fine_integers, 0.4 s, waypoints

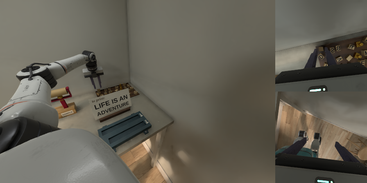R 273 -182 226, 0 0 -100, 0 -100 0, 128. L 359 765 67, 7 21 -98, 95 -32 0, 33. Base. Head 45 34. Camera 132 63 457, 58 59 -56, 71 -70 0
27256,-18199,22606,-31412,11,22,12800,35884,76515,6721,-24363,-17550,-2734,3316,0,0,0,7910,5897

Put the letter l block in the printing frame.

27263,-18189,22602,-31412,13,23,12800,35559,77011,2954,-23999,-17988,-2679,3316,10,-11,0,7886,5894
